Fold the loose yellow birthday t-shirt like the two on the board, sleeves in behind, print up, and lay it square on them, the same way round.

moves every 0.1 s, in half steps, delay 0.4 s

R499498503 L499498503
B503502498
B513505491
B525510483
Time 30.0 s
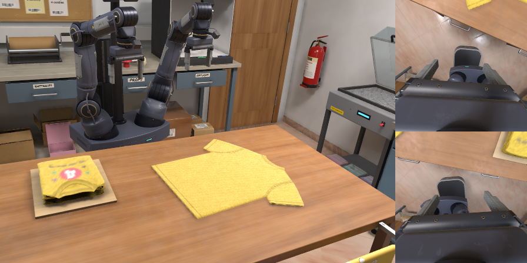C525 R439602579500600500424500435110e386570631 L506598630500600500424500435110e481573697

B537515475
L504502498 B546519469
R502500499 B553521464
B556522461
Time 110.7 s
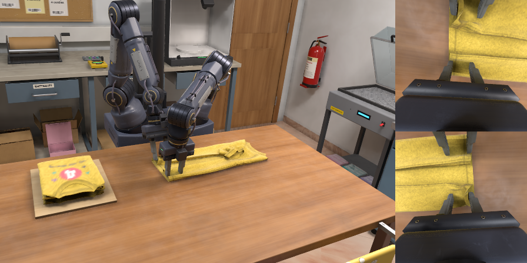C525 R477663541518593468412500452037e436542588 L489664518494599512587499549039e523581579

R501502502
R500502500
L499506503
hold
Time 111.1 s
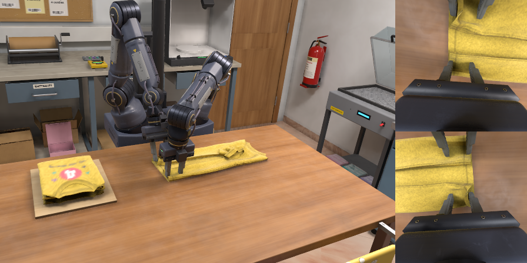C525 R477664541518593467412500452037e437542588 L489665518494599512587500549039e523582579

R503502501
R503502501500500500495 L502504504500500500494
R503502503 L502504506
R503502503500500500490 L504504505500500500490
R506502504500500500490 L505506507
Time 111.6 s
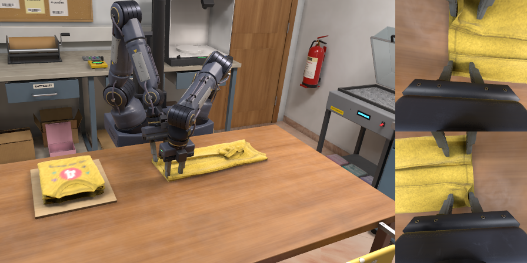C525 R477664541518593467412500452037e438542587 L489665518494599512587500549039e523582579

R506502504500500500490 L505504507502500499490
R504502505500500500497 L507504506
R504502505500500500491 L507504506
R504502505 L507504506
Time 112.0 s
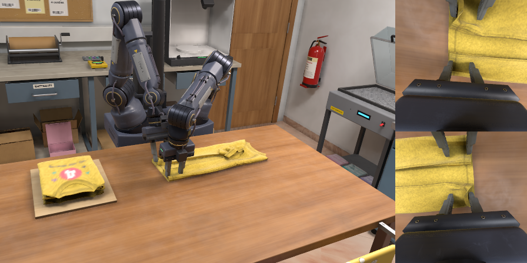C525 R477665541518593467412500452037e438542587 L489665518493599511587500549039e523581579

R504502505500500500495 L505506507500500500490
R504504505 L505504507500500500490
R504504505500500500495 L505504507500500500490
R506502504 L505504507
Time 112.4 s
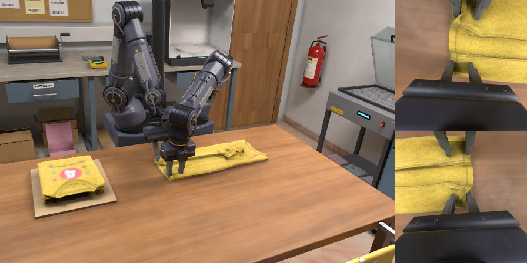C525 R478665541518593467412500452021e439542588 L490665518494599512587500549029e524581580

R504502505500500500497 L504504505502500499497
R504504505 L504504505
R504504505500500500497 L504506505500502500497
R504502505 L507506506
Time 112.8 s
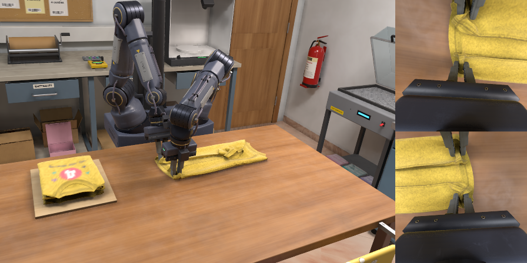C525 R479665542518593467412500452012e440542588 L491665519493599511587500549011e525580580

R504502505 L507504506
R506504504 L507504506
hold
hold
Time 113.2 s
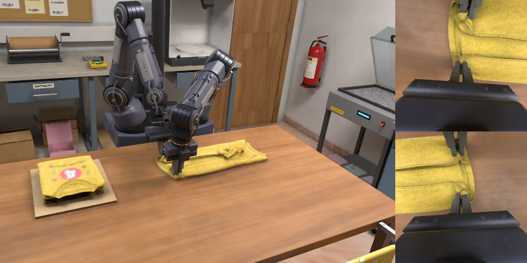C525 R480665542518593467412500452004e441542589 L492665519493599511587500548007e525580580

R502502504 L502506504
hold
hold
hold
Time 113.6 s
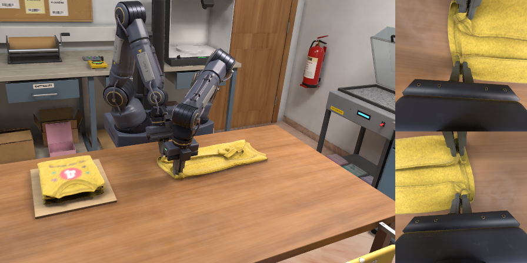C525 R480665543517593467412499452004e441542589 L493665520493599511588501548007e526580581

R503498503 L504500505
R506492504 L507494508
R507486506 L507488508
R507482508 L507482508
R507482508 L507480506
R507480508 L509480505
R507480506 L509480505
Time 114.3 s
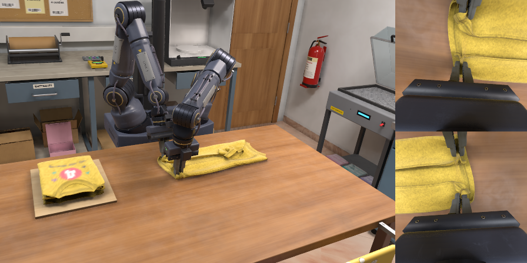C525 R481664543517593467412500452004e440542589 L493665520493599512588500548007e526579581

R509478507 L507478508
R509480507 L507478508
R507480508 L509480507
R507482506 L509482505
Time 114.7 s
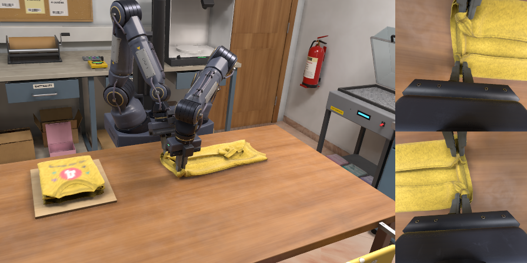C525 R483660544518593467412500452004e436541590 L495661521494599512588500548007e528577583

R509482505 L507482506
R507484506 L505484507
R504486505 L505486507
R502492504
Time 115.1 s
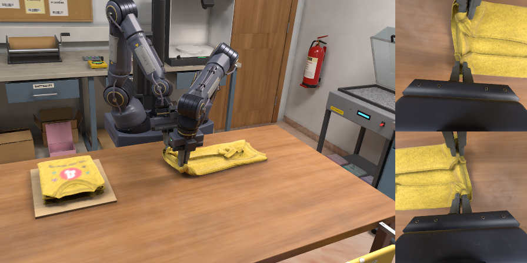C525 R484656545518593467412500452004e432541591 L497657522493599511588500548007e529575585

L501496502
hold
hold
R506492504 L504492505
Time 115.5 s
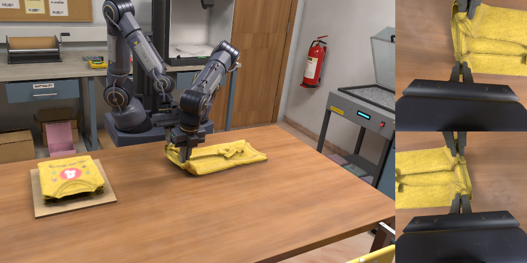C525 R486653546518593467412500452004e430540592 L498653523494599512588500548007e530573586

R512484508 L512486508501500502500
R515480511499500503500 L515482511499498503500
R516482513 L516480513
R516482513499500503500 L517478510499500503500
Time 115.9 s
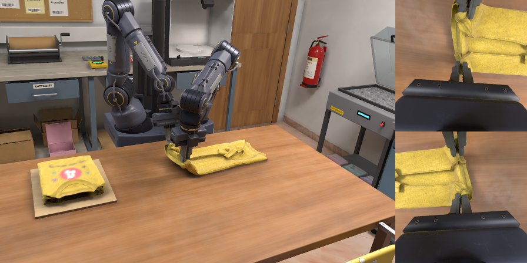C525 R486652546518593467412500452004e430540592 L498653523494599512588500548007e530573586

R517480510 L517478510
R520478511498500501500 L521478513499500503500
R521478513498500501500 L519478514
R521476515497500503500 L521476515499500503500
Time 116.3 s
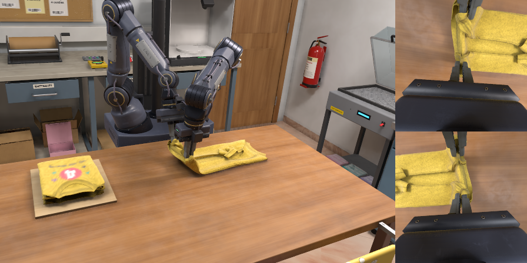C525 R489649548516593467412498452004e429540593 L501649525492599511587501549007e532570589

R521478515 L521476515499500503500
R524478516499500503500 L526476515497500503500
R524478516499498503500 L524478516
R527474517498498505500 L526474515497500503500
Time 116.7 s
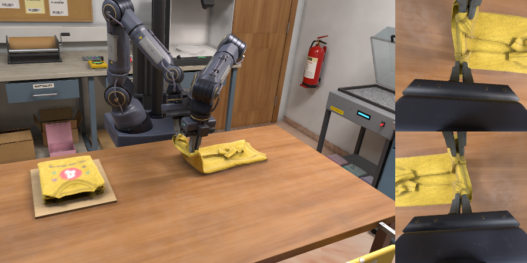C525 R493644550515593466412497452004e429540595 L505645527491599511587503549007e536567592

R527472517498500505500 L527472517498500505500
R528470516496500506500 L529470518498500505500
R529470518 L529470518498500505500
R530472520497500503500 L529470518498500505500
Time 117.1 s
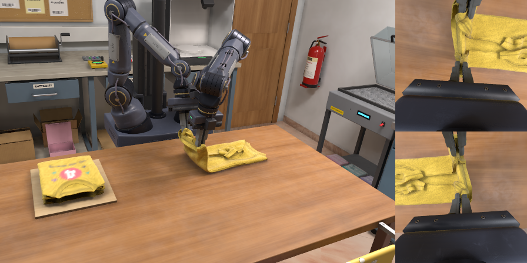C525 R498639553513593465413494452004e431540596 L511640530488599509587506548007e540564597

R529474518496502506500 L529474518498500505500
R532478519496500506500 L532478519498500505500
R532484519498500505500 L532484519496500506500
R532492519496500506500 L532490521496500506500
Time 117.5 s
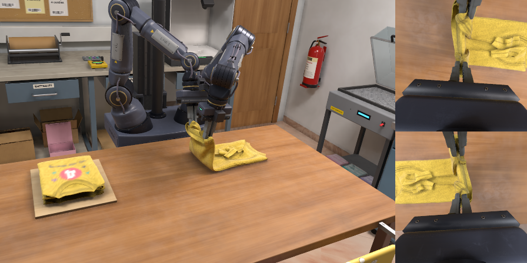C525 R505633556510592463413490452004e434540598 L517634534484599507587510548007e545561603

R532498521496500506500 L532498521496500506500
R535506522496500506500 L534506521496500506500
R535514522496500506500 L534512521497500508500
R534520521496500506500 L535518522497500508500
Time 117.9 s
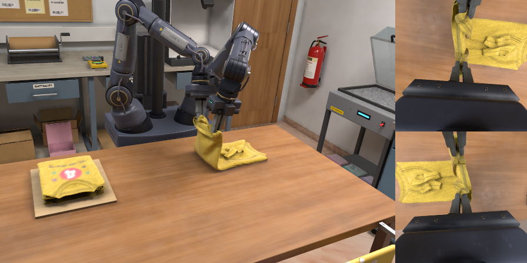C525 R512629560506592461413485453004e439540600 L524630537480598505586515548007e549558610

R534522521496500506500 L535522522496500506500
R532524521496500506500 L532524521496500506500
R532524521497498508500 L532524521496500506500
R530524520496498506500 L530524520496500506500
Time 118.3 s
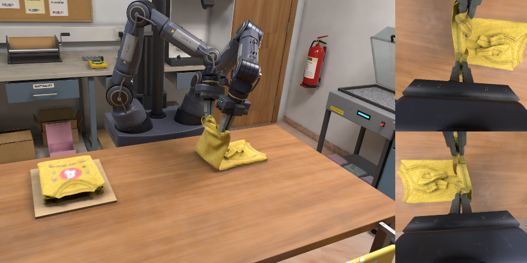C525 R519631565501591458414479453004e449542603 L532632542475597502585521548007e554557616

R527522517496500506500 L527522517496500506500
R524522516496500506500 L524522516496500506500
R524522516498500505500 L524522516496500506500
R524524516498500505500 L524524516496500506500
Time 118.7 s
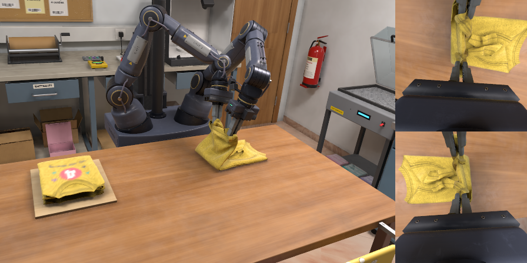C525 R527637569496589455416473453004e460546607 L540637546471596499584526547007e559558621

R523524514496500506500 L521524515498500505500
R521522513495500504500 L521522513498500505500
R518522512497500503500 L518520512498500505500
R515518511498500505500 L516518513498500505500
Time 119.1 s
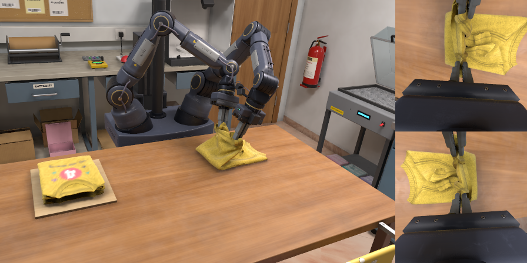C525 R533642572492588453417468454004e469551610 L545643549466594496583532546006e563559624

R515518511498500505500 L515518511498500505500
R515516511497500503500 L515516511497500503500
R515514509497500503500 L515514511497500503500e522514511
R512512508497500503500 L513512510497500503500e524516512
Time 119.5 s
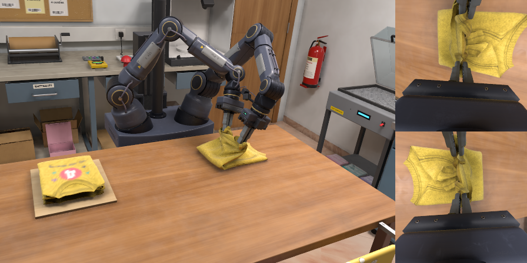C525 R538647575489587451418464455004e476556612 L550648552462592495582536545006e566561626

R512514508 L512512508497500503500e522516511
R510512509499500503500 L509510507497500503500e519514510
R508510510499500503500 L509510507e519514510
R509508507499500503500 L509510507499500503500e518516508
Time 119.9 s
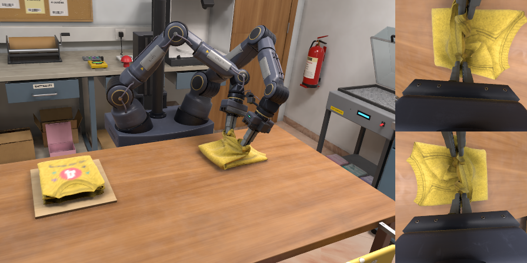C525 R542650577486585449419460456004e482560614 L554651554459591493580539545006e570563628

R509508507497500503500 L507508508499500503500e516516508
R507506506 L507506506499500503500e515514509
R505506507 L504504505499500503500e514512507
R502502504500500500500 L503502503
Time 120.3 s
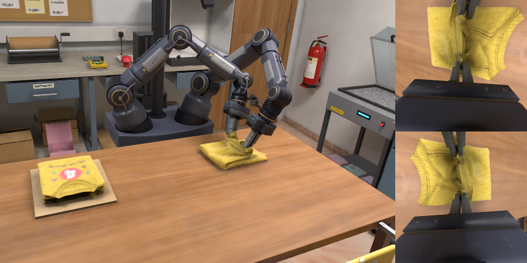C525 R544653579484584448420458456004e486564615 L557654556457590492579542544006e574566630

L499500503
hold
hold
L498498501
